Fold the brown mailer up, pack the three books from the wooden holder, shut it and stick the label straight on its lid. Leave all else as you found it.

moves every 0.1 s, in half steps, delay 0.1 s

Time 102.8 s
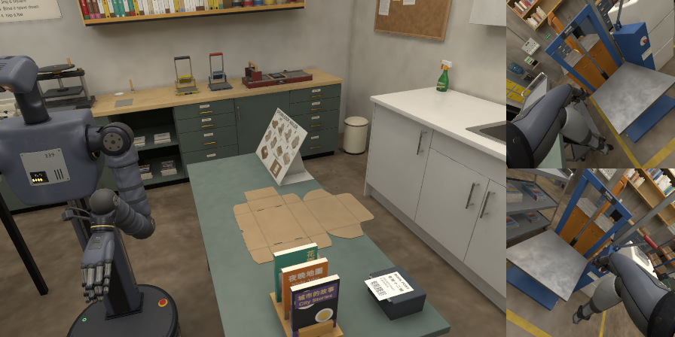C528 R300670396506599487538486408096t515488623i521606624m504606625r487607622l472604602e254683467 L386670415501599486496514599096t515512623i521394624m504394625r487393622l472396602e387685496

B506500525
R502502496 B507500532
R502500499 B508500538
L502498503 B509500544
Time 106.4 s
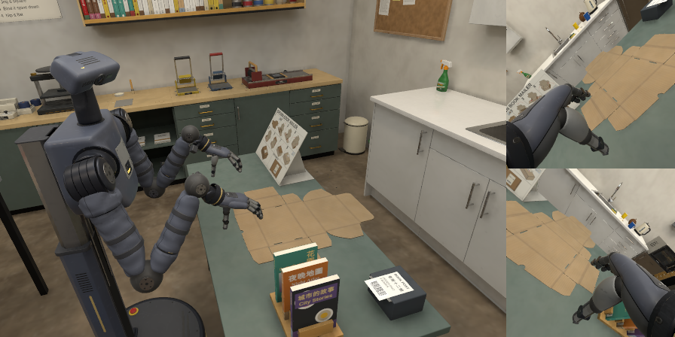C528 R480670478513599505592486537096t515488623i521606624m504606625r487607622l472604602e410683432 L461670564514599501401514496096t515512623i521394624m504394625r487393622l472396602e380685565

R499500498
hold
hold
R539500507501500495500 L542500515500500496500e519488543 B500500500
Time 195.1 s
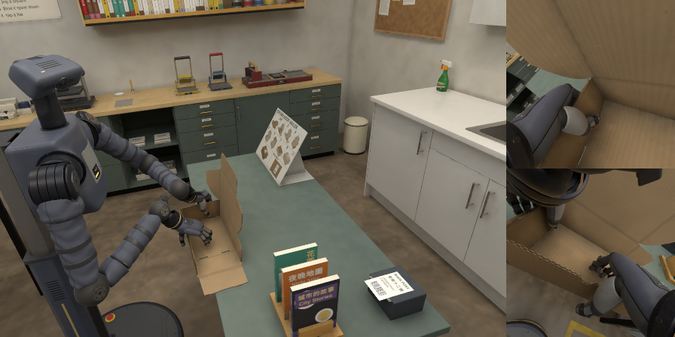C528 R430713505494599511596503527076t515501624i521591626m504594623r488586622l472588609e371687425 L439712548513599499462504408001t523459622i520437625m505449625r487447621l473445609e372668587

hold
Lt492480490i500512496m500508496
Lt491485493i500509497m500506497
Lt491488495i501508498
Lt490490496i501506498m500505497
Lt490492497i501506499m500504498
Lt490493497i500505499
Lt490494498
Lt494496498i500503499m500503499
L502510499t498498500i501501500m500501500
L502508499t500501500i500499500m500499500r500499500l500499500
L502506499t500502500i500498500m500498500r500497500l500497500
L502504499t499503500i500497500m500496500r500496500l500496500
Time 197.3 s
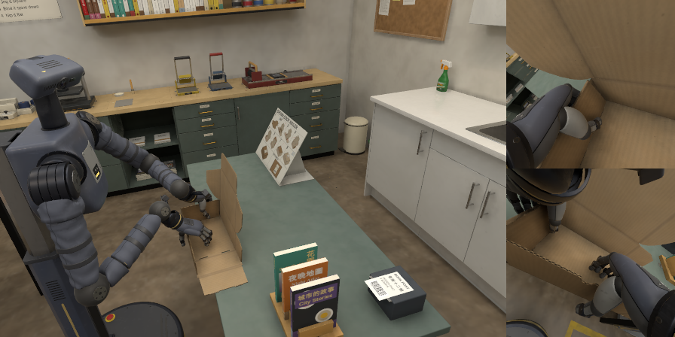C528 R430713505494599511596503527076t515501624i521591626m504593623r488586622l472588609e371687425 L439712547513599498461503408013t522467623i520434625m504444625r487441621l473439609e373667587

L501502502i501506499
hold
Lt499497500i500506499
Li500506498
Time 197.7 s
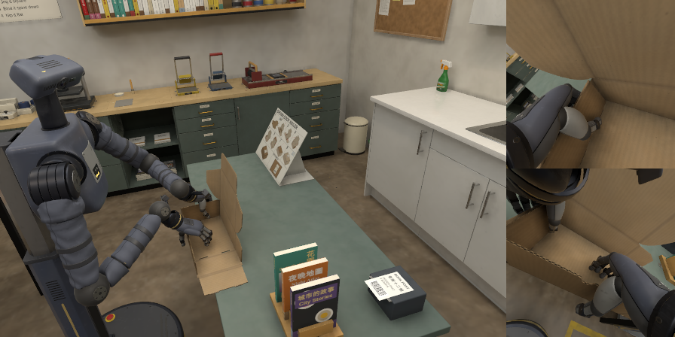C528 R430713505494599511596503527076t515501624i521591626m504593623r488586622l472588609e371687425 L439712548513599498462503408012t522467623i521436626m504444625r487441621l473439609e373667588

hold
Li499506498
Lt500496499i499508498m500502500r500501500l500501500
L502494499t496505500i500500498m500488500r500491500l500491500
L502482499t494506501i500500499m500490501r500494500l500493500
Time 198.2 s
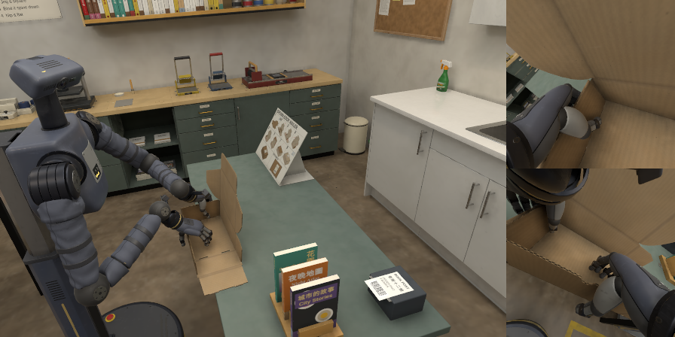C528 R430713505494599511596503527076t515501624i521591626m504593623r488586622l472588609e371687425 L439712548513599498462503408011t522466623i520437625m504444625r487441621l473439609e373667588

L501462497t492510501i501496499m500488500r500490500l500491500
L499440498t493506501i501499500m500497500r500497500l500498500
L500430496t494507500i501496500m500496500r500495500l500495500e545446529
L499434498t496505500e576396548
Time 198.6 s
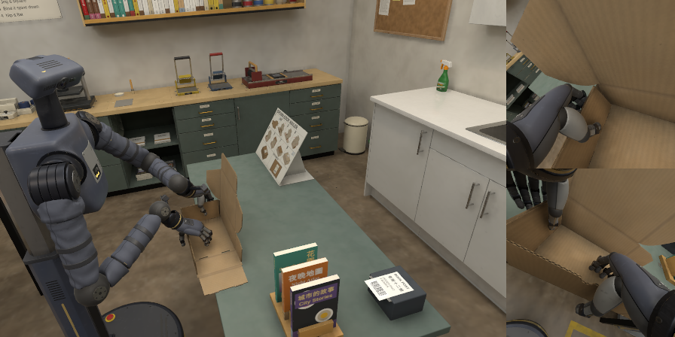C528 R430713505494599511596503527076t515501624i521591626m504593623r488586622l472588609e371687425 L438704547513599498461503408029t515476624i521432624m504432625r487432621l473430609e374666588

L495442496i500499500e578380544
L479462477m500499500e568396520
L468482466t502498500i500500501e558420495
L478504476t503497500e537452492
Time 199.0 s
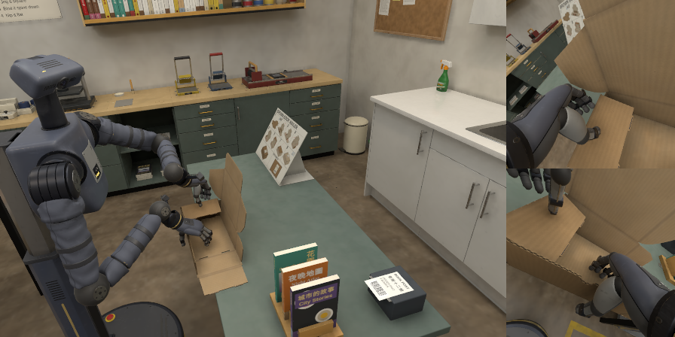C528 R430713505494599511596503527076t515501624i521591626m504593623r488585622l472588609e371687425 L436692545513599498461504408037t511481624i521429625m504430625r487429621l473427609e389644596

L493518492t503497500e516480495
L501526502t502497500e502498499
L503528505
Lt501497500
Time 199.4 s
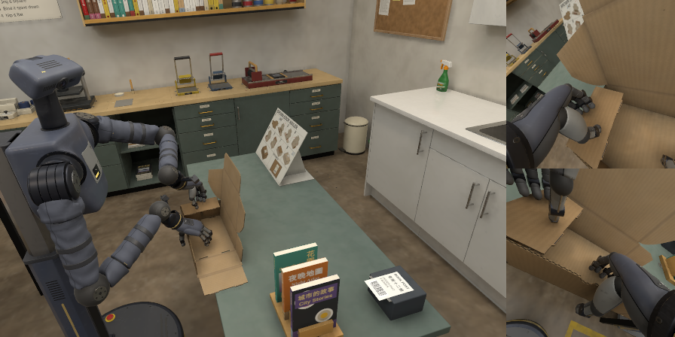C528 R430713505494599511596503527076t515501624i521591626m504593623r488586622l472588609e371687425 L433693541513599498461504408035t515479624i521429626m504430624r487429621l473427609e394637594

Lt501496500m500498502
L502526503
Lm500498503
Lt501495500r500499501
Lm500497504
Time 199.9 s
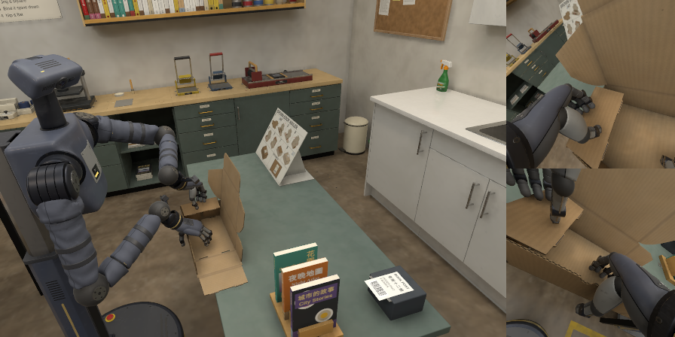C528 R430713505494599511596502527076t515501624i521591626m504594623r488586622l472588609e371687425 L433693541513599499461504408034t515479625i521429626m504430624r487429622l473427609e394637594

hold
L502526503t501494499m499496504
L501524502499500498500m499495504r501499500
L500520500502500485500r500499500
L499516498508500474500t501499499i500497500m499492503r500497500l500497500e502510492
L501514502507500477500t500501499m500491503e507500491
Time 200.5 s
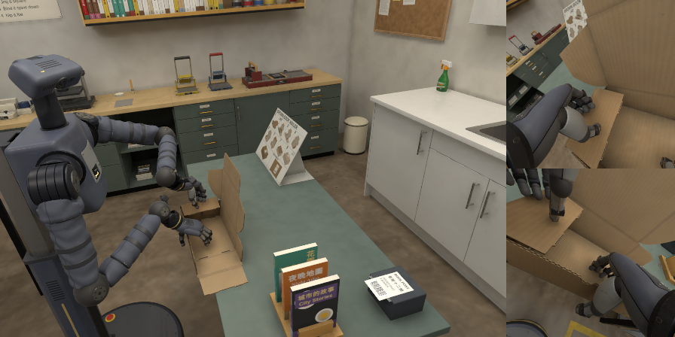C528 R430713505494599511596503527076t515501624i521591626m504594623r488586622l472588609e371687425 L433692541521598501462509408031t515476624i521429626m504430625r488427622l473426609e394638594

L506514506503500486500t500504500i500496500m500490502r500497500l500496500e505492497
L508512509500500493500t501507501i500496500m500489501r500497500l500496500e501494502
L508512509501498497500t501507501m500490500r500497500
L507512512t501509501i500496500m500490500r500496500l500496500
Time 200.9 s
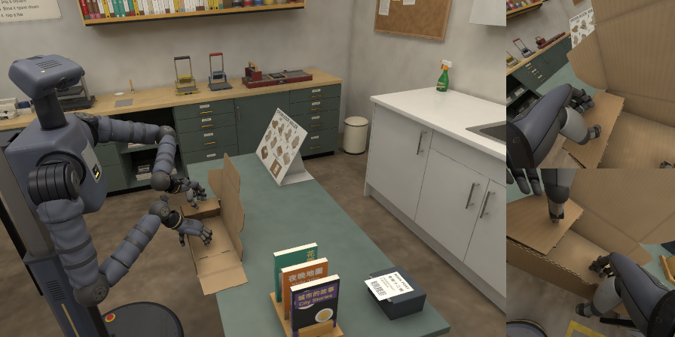C528 R430713505494599511596503527076t515501624i521591626m504594623r488586622l472588609e371687425 L433692541530595504463515409043t515480624i521424626m504420627r487424622l473421609e396637593

L509512511t500508501i500496500m500497499r500496500l500496500
L506510510t499508500i500495500m500501499r500495500l500496500
L505508509t498508500i500494500m500501499r500494500l500494500
L505508509500500500500t497508499l500497500
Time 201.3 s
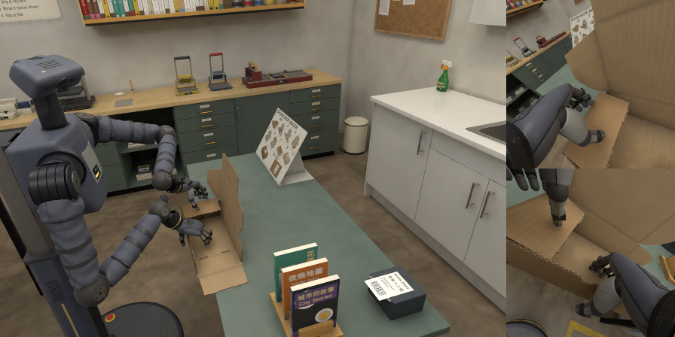C528 R430713505494599511596503527076t515501624i521591626m504594623r488586622l472588609e371687425 L434693543530595504463515408058t518490624i521419626m504415626r487418622l473416609e395636594

L505508509497500499500t496508499i500495499m500497499r500495499l500495500
L503508510496498500500t496508499i500496499m500497499r500496499l500498500
L502510511493496500500t496509500i500494500m500495500r500494500l500497500
L501510509490496499500t495507499m500496500l500496499
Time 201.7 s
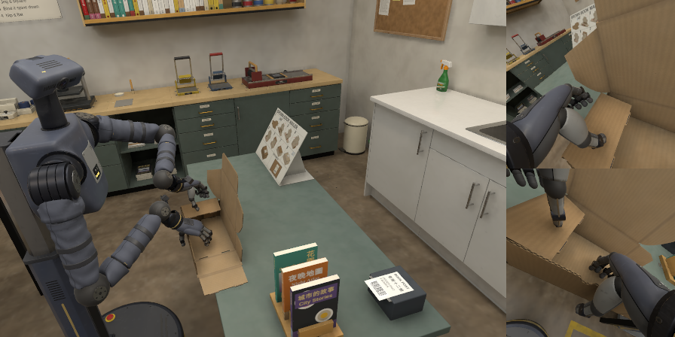C528 R430713505494599511596503527076t515501624i521591626m504593623r488586622l472588609e371687425 L434693544531595501465513407070t517498624i521413625m504413625r487412621l473411609e394636596

L501512509487494498500t495507499i500495500m500495500r500495500l500495498
L502514511483492499500t496505499m500496500l500495498
R498524497 L502514511480492498500t496505500i500497500m500496500r500496500
R498526497498500501500 L501518509474492495500t497502500e467504531
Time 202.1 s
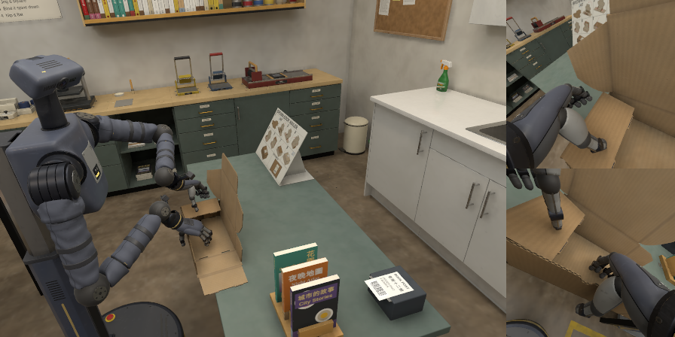C528 R430713505494599511596503527076t515501624i521591626m504593623r488586622l472588609e371687425 L434695546532594492469502405084t514505623i521407625m504407625r487406621l473405607e390637600

R498528497500500496500 L499520505470492492500t500497501i500502500m501500500r500501500l500501501e464504533
R497530495501500495500 L501522497475496494500t502488502i499506501m500503500
R495530496503500493500 L504520491485500495500t502480502i499510501m500505500r500505500l500504502
R498530497503500493500 L505520485497504495500t502470501i499513501m500507500
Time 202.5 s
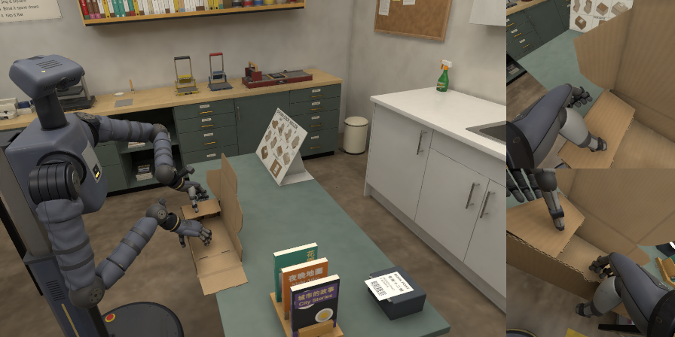C528 R430714505502599514596494527075t515501624i521591626m504592624r488585621l472588609e368686423 L434698545537590475473485405081t515504624i521410626m504407625r487407622l473407608e383638606

R498530497502500492500 L505518485504504495500t501473500i500511500m500506500r500505500l499503501
R498530497502500492500 L504514488505502497500t501474497i500513499m500507500r500505500l500504501
R498530497503500493500 L501512490505498497500t500486498
R501530497503500493500 L496514493508496498500t499488496i500518497m500515499r500506500l500505500
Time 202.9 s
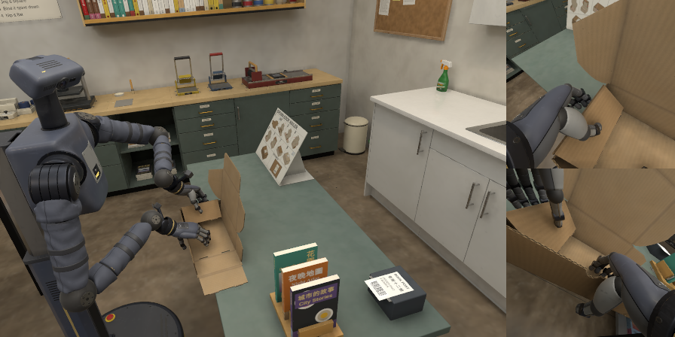C528 R430716505513598517595482527075t515502624i521591626m504591624r488584621l472588609e364686420 L434700543540589476471488405041t517473625i520419626m504416625r487413622l473411609e384641604

R501532497503500493500 L496514493509496499500t499497498i500512498m500509499r500505500l500505500
R501532497505500492500 L496516493507498500500t499501500i500502500m500498500r500499500l500499500
R501532497503500493500 L496518493507498503500t499501501i500499500m500491500r500497500l500497500
R501530497502500499500 L494518494509498507500t498502502i500498501m500491501r500495500l500497500
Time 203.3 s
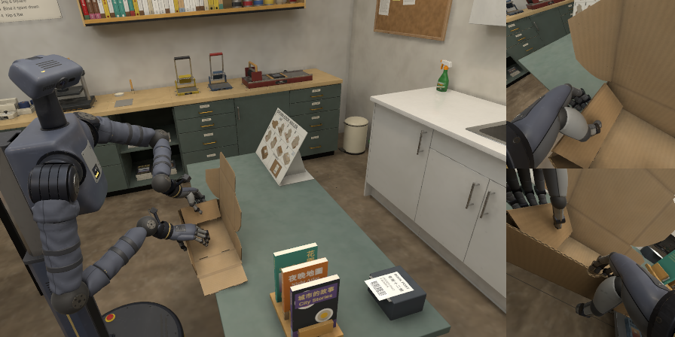C528 R430716505523595520592472526074t515502624i521591626m504591624r488584621l472588609e359685418 L433702542542589483474494404037t520473624i520420625m504422625r487416622l473414609e385643601

L496516498508500509500t497499500i500501500m500499500r500501500l500501500
L496514500510502513500t497498500i500503500m500503500r500504500l499501500
L492512502511502514500t495501500i501498500m500505500l500504500
L490514503514504515500t493503500m500505500r500511500l500511500
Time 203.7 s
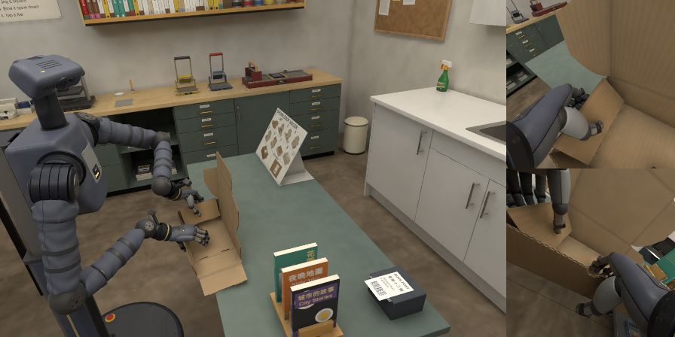C528 R430717505526594521592469526075t515502624i521591626m505591624r488584621l472588609e357685418 L431704541536592488474498403041t522474625i520418626m504419625r487416622l472414609e387645598

L491514505514508515500m500509500r500512500l500511500
L492512507513510513500t494493498i500503499m500501500r500503500l500503500e512490493
L492512510513510511500t494491498r500498500
L492512510511508510500
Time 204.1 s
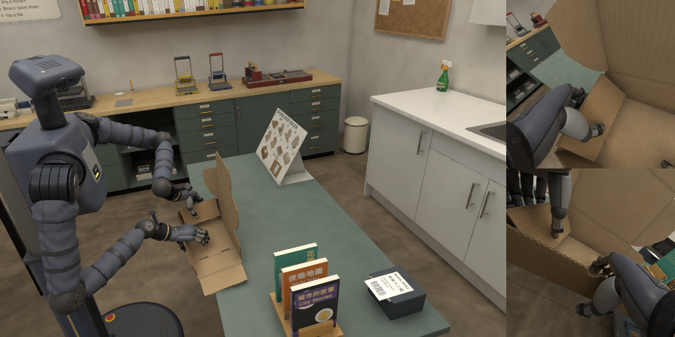C528 R430717505526594521592469526075t515502624i521591626m505591624r488584621l472588609e357685418 L429705541528596494469503405042t524478624i521417625m504425625r487425622l473423610e389644595

L493510511506506510500
L494510513503506510500
L494510513502506511500
L492510514501504509500
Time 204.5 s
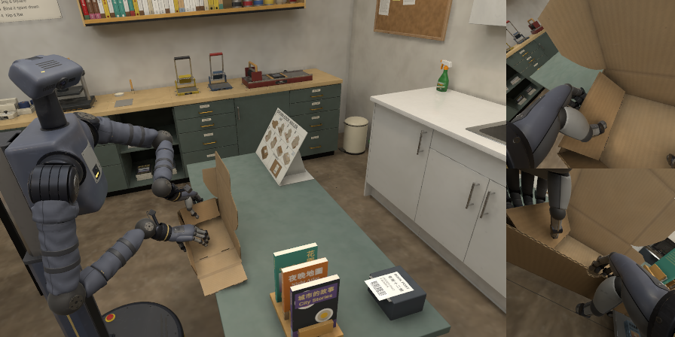C528 R430717505526594521591469526075t515502624i521591626m505591624r488584621l472588609e357685418 L428705541524597495465504407042t528477624i521418625m504422625r487423622l473422610e390643595

L493508516501504509500
hold
hold
hold
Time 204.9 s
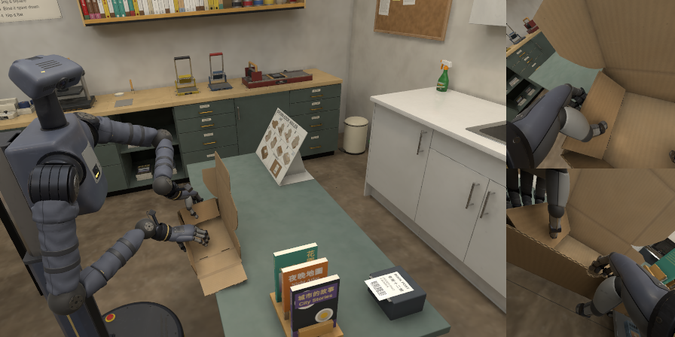C528 R430717505526594521591469526075t515502624i521591626m505591624r488584621l472588609e357685418 L428705542521598493463502407043t529479624i521419625m504422625r487423622l473422610e390642597

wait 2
R504502502500500500500 L504502502500500500500
hold
Lt490493499i500502500
Lt492494499i501505500
Lt493492499
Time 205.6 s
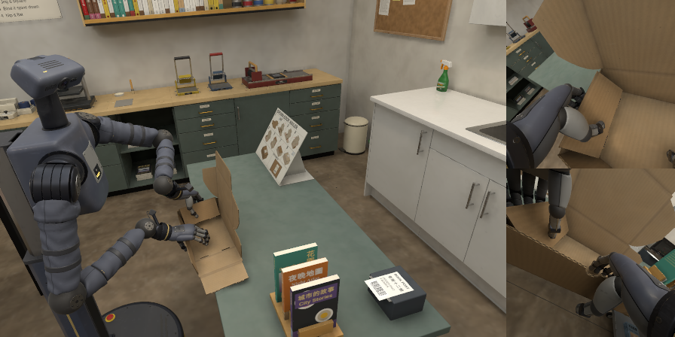C528 R430717506527594521591468526074t515502624i521591626m504591625r488586622l472588609e356685418 L428705542521597493463501407042t524476624i520417625m504422625r487423622l473422610e389642597

Rt500499500i500502499m500503500r500508500l500507498 Lt493491498i501506500
R501514497500500507500t500498500 L494508506502502503500t494490498m500501499
R501528495500500512500 L488512512505504504500t494489498i500507500
R501530495 L488512514t493488498i500508500m500501500
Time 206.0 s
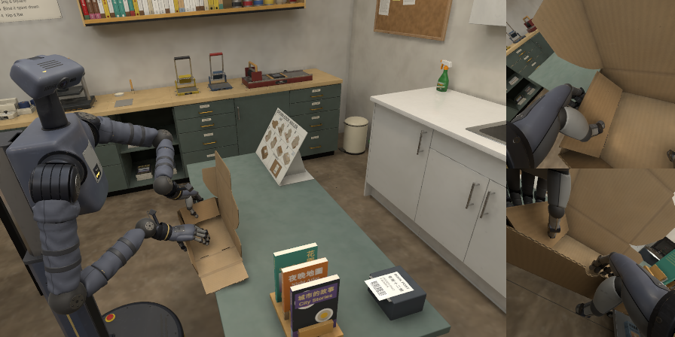C528 R430717506526594521592469526077t515501624i521592625m505593624r487592622l472593608e357685418 L428705542521598493463501407041t525475624i520417625m504423625r487423622l473422610e389642597

R503530493m499500502 L493510511503502505500i500506500
Rt501500500 Lt489488498
R504528495499500510500m498498503 Lt488489498
hold
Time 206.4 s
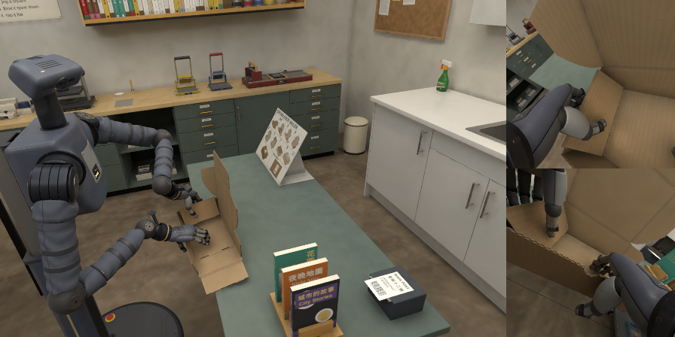C528 R430717505526594521592469526079t515499624i521593625m505595623r488594622l472594607e357685418 L427705542520598493462501408038t529474624i520420625m504423625r487423622l473422610e389642597

Rm497498503
Rm497497503 Lt487489498
R506528494498502515500t500501501m497497504 L497508511499500503500
R506524494496502521500 L499508510496502505500
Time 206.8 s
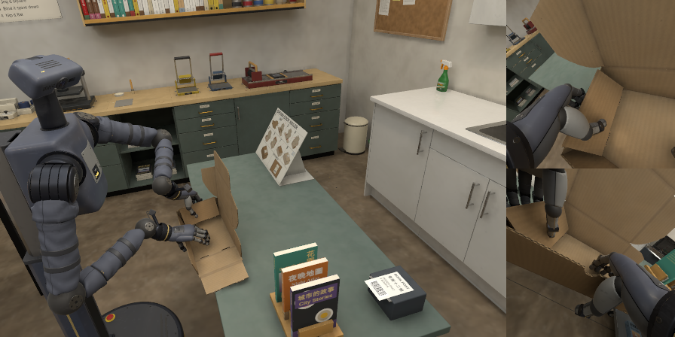C528 R430717505525594521592469526079t516499624i521593625m505595624r488594622l472594607e357685418 L427705542520598493462501408038t529474624i520420625m504423625r487423622l473422610e389642597

R506524494493500523500 L499508510493504504500
R506524494494500525500t499501500 L499506510491504505500
R504524495494502525500 L496504509491504505500t486490498
R501522495492502526500 L496504509491504505500t486490497i501506499
